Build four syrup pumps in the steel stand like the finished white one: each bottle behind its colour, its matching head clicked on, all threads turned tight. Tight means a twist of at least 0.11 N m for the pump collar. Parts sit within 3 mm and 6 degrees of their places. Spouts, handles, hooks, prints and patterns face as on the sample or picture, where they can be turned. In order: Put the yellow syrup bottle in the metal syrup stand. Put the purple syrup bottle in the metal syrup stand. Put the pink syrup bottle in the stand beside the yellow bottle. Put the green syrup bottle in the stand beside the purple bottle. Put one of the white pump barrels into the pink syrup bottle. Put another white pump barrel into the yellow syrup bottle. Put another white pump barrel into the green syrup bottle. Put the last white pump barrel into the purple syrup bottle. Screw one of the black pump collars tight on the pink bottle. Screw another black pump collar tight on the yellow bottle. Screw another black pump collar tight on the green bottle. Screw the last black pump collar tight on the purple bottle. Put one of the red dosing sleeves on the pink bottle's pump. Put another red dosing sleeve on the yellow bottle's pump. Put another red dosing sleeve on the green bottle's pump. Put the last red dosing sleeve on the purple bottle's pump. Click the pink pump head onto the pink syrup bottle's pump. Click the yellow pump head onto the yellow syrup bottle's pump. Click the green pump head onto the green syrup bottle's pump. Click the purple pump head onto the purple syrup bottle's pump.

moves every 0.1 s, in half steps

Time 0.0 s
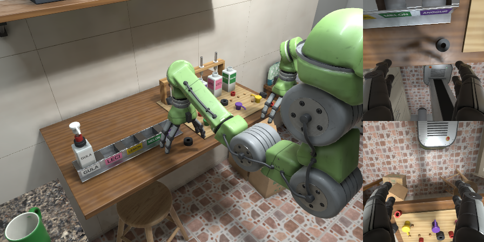C536 R598651470500600500416500446126t518426647i518574647m482574647r482426647e642616413 L502651430500600500584500554126t518574647i518426647m482426647r482574647e548610372

R502498498 L502498498t500499500i500501500m500501500r500499500
R508504489 L497496507500480500500t500494500i500506500m500506500r500494500
R519512477 L489492520498448498500t500488500i500512500m500512500r500488500
R527528466 L484488529495424497500t500488500i500512500m500512500r500488500e471482537
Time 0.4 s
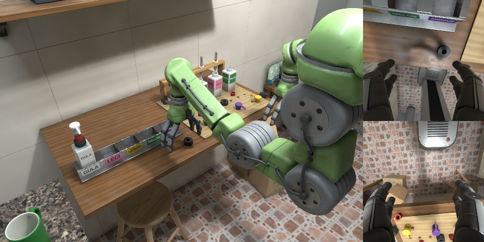C536 R600653467500600500416500446126t518426647i518574647m482574647r482426647e644617411 L500650433501600499568500573114t518565647i518435647m482435647r482565647e547610375

R532548457e515518480 L482486531495410495500t500491500i500511500m500511500r500489500e471474535
R536568454e519512477 L484486529497404494500t500494500i500511500m500511500r500489500e474472528
R536580456e522510471 L483486525499402496500t500495500i500511500m500511500r500489500e477474522
R536588456e522508471 L485488522501404496500t500495500i500511500m500511500r500489500e480482515
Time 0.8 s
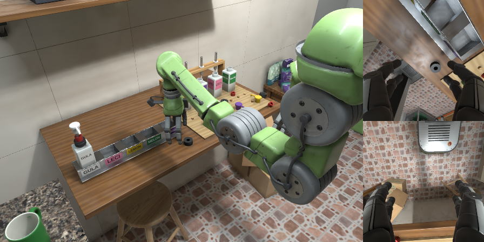C536 R607668459501600499416500446126t518426647i518574647m482574647r482426647e651622401 L496648439506600499505500600093t518557647i518448647m482448647r482552647e541604381

R534592459e524504470 L487490520501402494500t500494500i500511500m500511500r500489500e480494513
R533592461e520500473 L487490520501402494500t500493500i500511500m500511500r500489500e482502513
R529592463e519498475 L489490522503402495500t500492500i500504500m500504500r500496500e485508508
R529594465 L487490522506402497500t500491500i500504500m500504500r500496500
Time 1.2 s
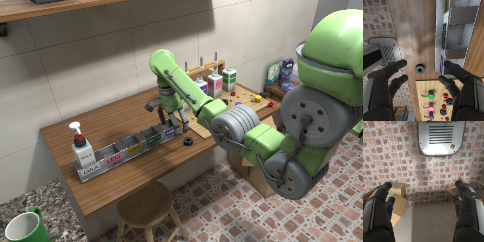C536 R613688451501600499416500446126t518426647i518574647m482574647r482426647e659623391 L494646444509599506438500579074t518548647i518458647m482458647r482542647e537604384

R529594465 L489490520506402497500t500491500
R529594465 L489488520506402497500t500497500i500510499m500510499r500490499
R528592468 L489488522506404497500t500482497i500532492m500532492r500468492
R528592468 L487490524506404497500t500498500i500502500m500502500r500498500
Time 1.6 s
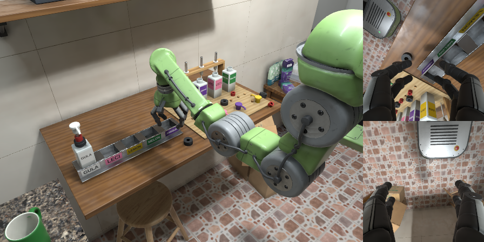C536 R619708444500600500416500446126t518426647i518574647m482574647r482426647e664628385 L491644449503599515402500520044t518535646i518475644m482475644r482525644e536610385

R528592468 L485490524506402499500i500492501m500492501r500508501
R528590468 L486488528506402501500t500507501
R526586470 L486486530507404503500
R521570477 L485484533507422503500
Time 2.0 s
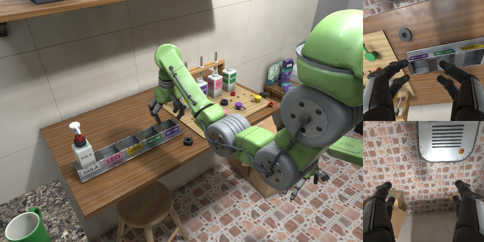C536 R625727438500600499416500446126t518426647i518574647m482574647r482426647e666632381 L487641455490598517412500452063t518540647i518461647m482461647r482539647e535615390

R516550482 L483486533504452501500
R508526489 L487490522502478500500
R503510495 L495494509500492500500
hold
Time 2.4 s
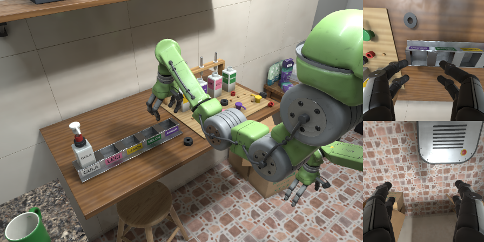C536 R626732436500600500416500446126t518426647i518574647m482574647r482426647e666634381 L484640460488598516421500438063t518540647i518461647m482461647r482539647e533613394

L502498498
hold
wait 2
L502498498
hold
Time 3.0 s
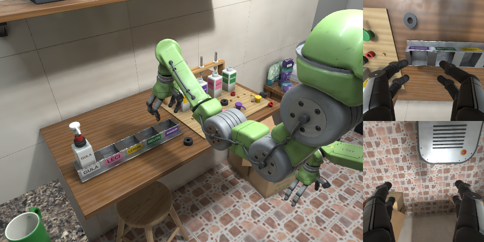C536 R626732436500600500416500446126t518426647i518574647m482574647r482426647e666634381 L484640459488598516421500439063t518540647i518460647m482461647r482540647e533613394

hold
hold
R502494498 L502492498
R502480498e500482500 L502478498e500482500
R500464498e500466500 L502462498e500466500
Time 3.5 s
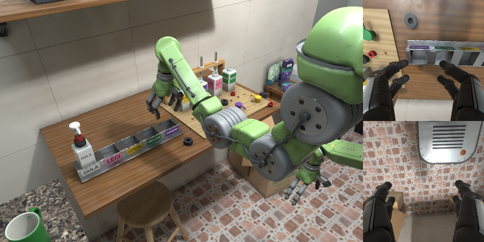C536 R626729436500600500416500446126t518426647i518574647m482574647r482426647e666632380 L484637459487598516421500439063t518540647i518460647m482461647r482540647e533612394

R500454500e500456500 L502452498e500456500
R502452498e500456500 L502452498e500456500
R502458498e498458500 L502458498e500458500
R502474500e497468505 L502474498e502470498
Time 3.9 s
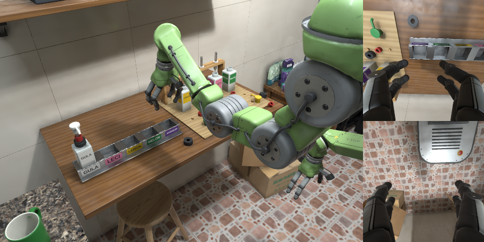C536 R626720436500600500416500446126t518426647i518574647m482574647r482426647e666623380 L484627459487598516421500439063t518540647i518460647m482461647r482540647e533602394

hold
hold
hold
R500498498
hold
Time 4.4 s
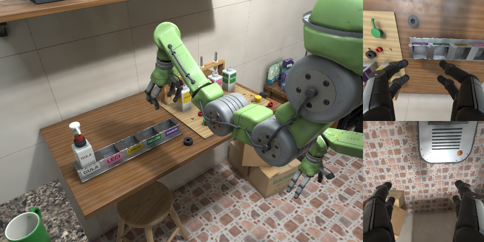C536 R626720436500600500416500446126t518426647i518574647m482574647r482426647e666621381 L484627459488598516421500439063t518540647i518460647m482461647r482540647e533601394

B502498500
B507490500
B516479500
B524468500
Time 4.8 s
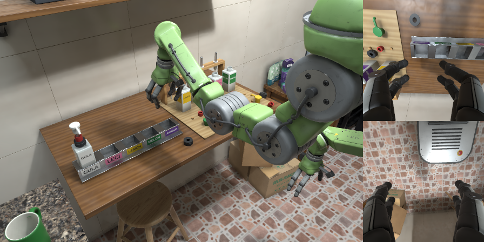C536 R627719439500600501416501446126t518426647i518574647m482574647r482426647e668621385 L485627462488598517421501439063t518540647i518460647m482461647r482540647e535601399

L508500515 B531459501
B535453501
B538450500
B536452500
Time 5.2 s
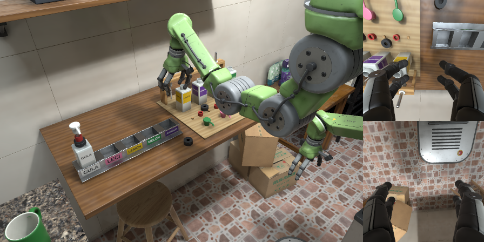C536 R636720463500600500416500446126t518426647i518574647m482574647r482426647e676621408 L495627487487598516421500439063t518540647i518460647m482460647r482540647e543601421

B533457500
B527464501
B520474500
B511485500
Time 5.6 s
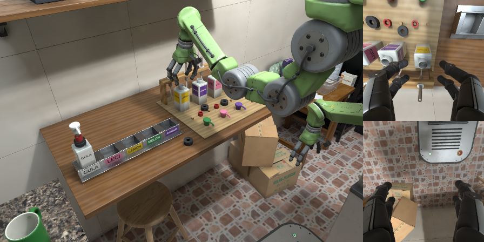C536 R642720481500600499416500446126t518426647i518574647m482574647r482426647e683621426 L501627504487598516421500438063t518540647i518460647m482460647r482540647e550601439

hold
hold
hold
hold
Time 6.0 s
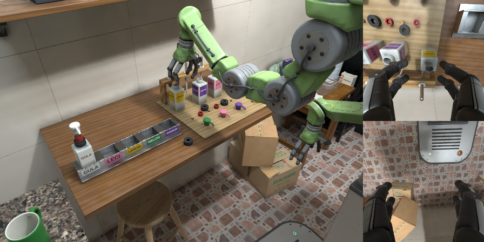C536 R643719482500600500416500446126t518426647i518574647m482574647r482426647e684621428 L501627505487598516421500438063t518540647i518460647m482460647r482540647e551601441

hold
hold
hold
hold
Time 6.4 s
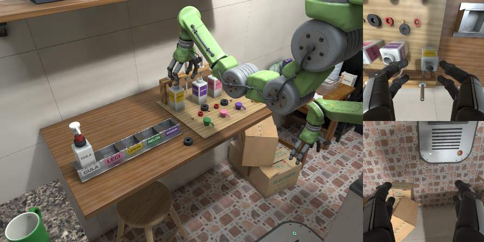C536 R643720483500600500416500446126t518426647i518574647m482574647r482426647e683621428 L501627507488598516421500439063t518540647i518460647m482460647r482540647e551601441

hold
hold
L484510500500502500500
L471522506500504500500
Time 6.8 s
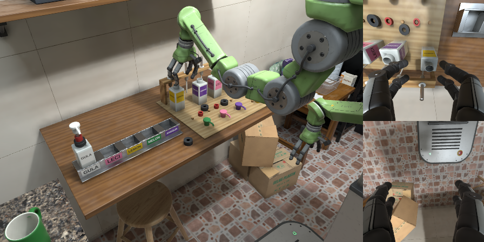C536 R643720483500600500416500446126t518426647i518574647m482574647r482426647e683621428 L500628506488598516421500439063t518540647i518460647m482460647r482540647e550601441

L465526507
L468522505
L482512501502500502500
L496500499
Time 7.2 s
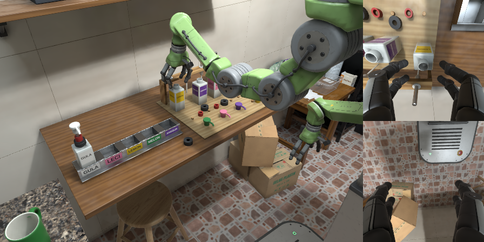C536 R643720483500600500416500446126t518426647i518574647m482574647r482426647e683621428 L494633508488598516420500440063t518540647i518460647m482460647r482540647e547601442

hold
hold
hold
hold
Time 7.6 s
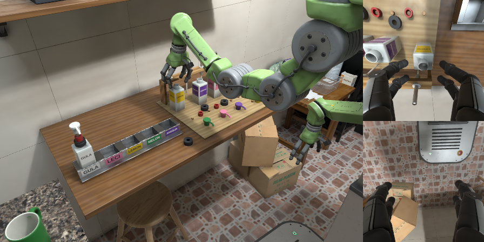C536 R643720483500600500416500446126t518426647i518574647m482574647r482426647e683621428 L494632508487598517420500440063t518540647i518460647m482460647r482540647e547601442

L502514500
L502530500
L502540500
L502540500500500500500
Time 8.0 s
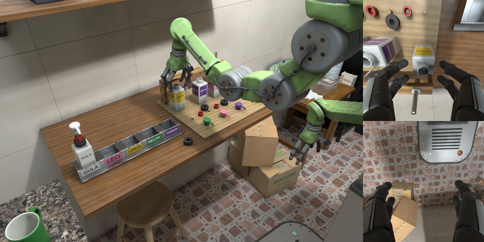C536 R643720483500600500416500446126t518426647i518574647m482574647r482426647e683621428 L494637508488598517420500440063t518540647i518460647m482460647r482540647e547604441

L504534499
L504524499
L502512500
hold
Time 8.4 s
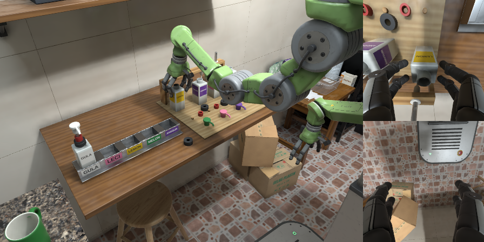C536 R643720483500600500416500446126t518426647i518574647m482574647r482426647e683621428 L494644508488598517420500440063t518540647i518460647m482460647r482540647e548606441

L502498498
Lt500497500i500503500m500503500r500497500
Lt500491500i500508500m500508500r500492500
Lt500488500i500512500m500512500r500488500
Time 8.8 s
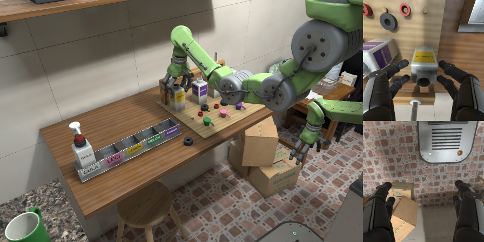C536 R643720483500600500416500446126t518426647i518574647m482574647r482426647e683621428 L494644508488598517420500440061t518539647i518461647m482461647r482539647e548606441

Lt500495500i500504500m500504500r500496500
Lt500493498i500512498m500511498r500489498
Lt500482495i500527492m500526492r500474492
Lt500472490i500540484m500540484r500460484
Lt500472489i500540483m500540483r500460483
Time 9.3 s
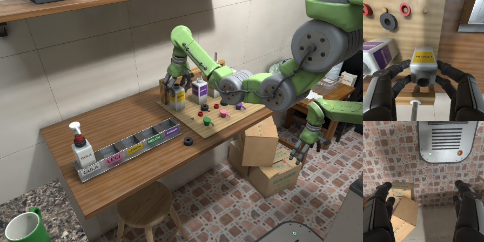C536 R643720483500600500416500446126t518426647i518574647m482574647r482426647e683621428 L494644508488598517420500440046t518531646i518469646m482469646r482531646e548606441

L502494498
L502480498
L500464498t500473490i500540483
L495462491
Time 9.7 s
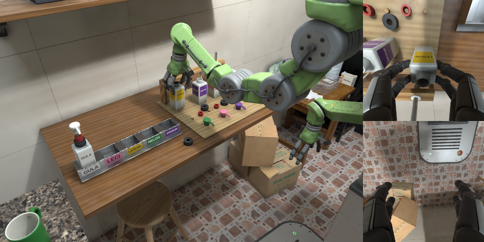C536 R643720483500600500416500446126t518426647i518574647m482574647r482426647e683621428 L494640508488598517420500440045t518530646i518469646m482469646r482531646e548605441

L488470475
L475476451
L459474429
L449478414
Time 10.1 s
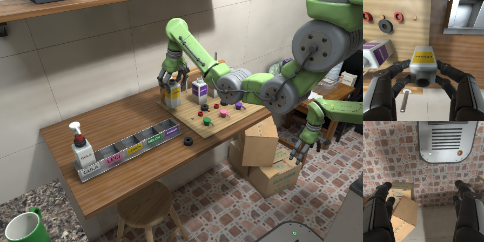C536 R643720483500600500416500446126t518426647i518574647m482574647r482426647e683621428 L489635499487598517420500440045t518530646i518469646m482469646r482531646e545604437

L446480409
L446482407
L446482407
L446482409
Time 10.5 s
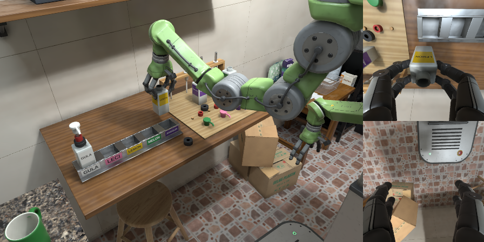C536 R643720483500600500416500446126t518426647i518574647m482574647r482426647e683621428 L477631479488598517420501440045t518530646i518469646m482469646r482531646e541603428

L446484409498498500500
L446486407
L444488407
L446490407
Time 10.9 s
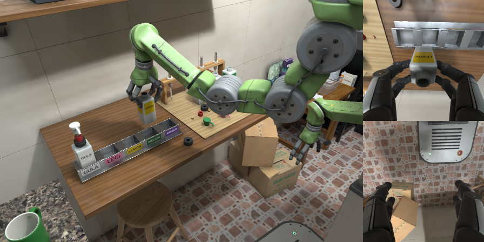C536 R643720483500600500416500446126t518426647i518574647m482574647r482426647e683621428 L465628460488598517420500439045t518530646i518469646m482469646r482531646e535601419

L446492409
L451500416
L459508427
L474518449
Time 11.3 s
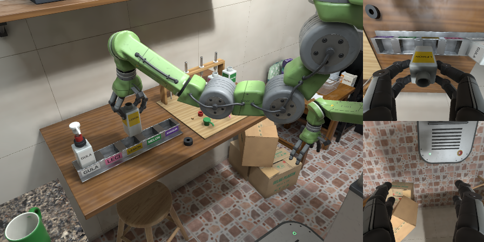C536 R643720483500600500416500446126t518426647i518574647m482574647r482426647e683621428 L454629442488598516420500439045t518530646i518469646m482469646r482531646e529599412

L488520473
L496514488
hold
hold
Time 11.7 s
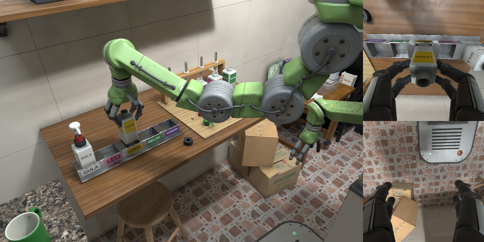C536 R643720483500600500416500446126t518426647i518574647m482574647r482426647e683621428 L452632438488598516420500439045t518530646i518469646m482469646r482531646e529600410

hold
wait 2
L504496501
hold
hold
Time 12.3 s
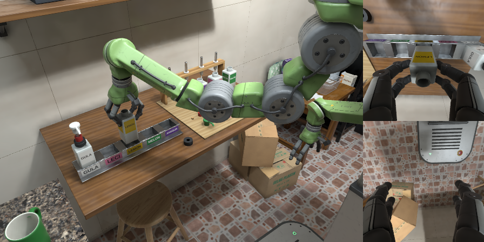C536 R643720483500600500416500446126t518426647i518574647m482574647r482426647e683621428 L452632439488598516421500439045t518530646i518469646m482469646r482531646e529600410

L504498499
hold
hold
L504504497
L504512497502502500500
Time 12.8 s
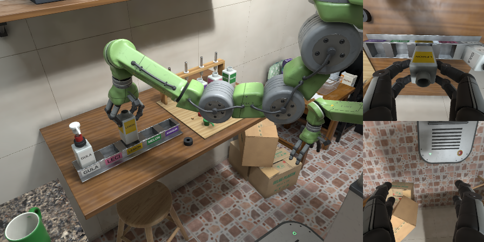C536 R643720483500600500416500446126t518426647i518574647m482574647r482426647e683621428 L452633439488598516420500439045t518530646i518469646m482469646r482531646e529600410

L504518497
L504520497
L504522499
L504524499
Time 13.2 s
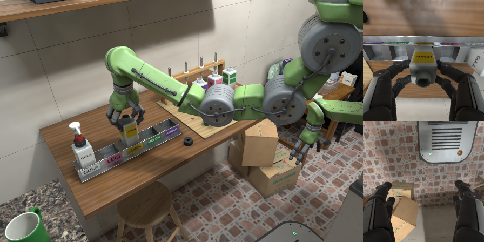C536 R643720483500600500416500446126t518426647i518574647m482574647r482426647e683621428 L452638438488598517420501440045t518530646i518469646m482469646r482531646e530603409

L502524500
L502522500
L502516500
L504512499
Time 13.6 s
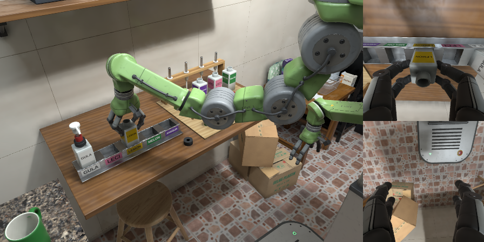C536 R643720483500600500416500446126t518426647i518574647m482574647r482426647e683621428 L452642439488598517420501440045t518530646i518469646m482469646r482531646e530605409

L504506499
Lt500480494i500531489m500531489r500470490
Lt500493499i500511498m500511498r500489498
Lt500501500i500499500m500499500r500501500
Lt500501500i500499500m500499500r500501500
Lt500501500i500498500m500498500r500501500
Lt500502500i500498500m500498500r500501500
Lr500501500
Lr500501500
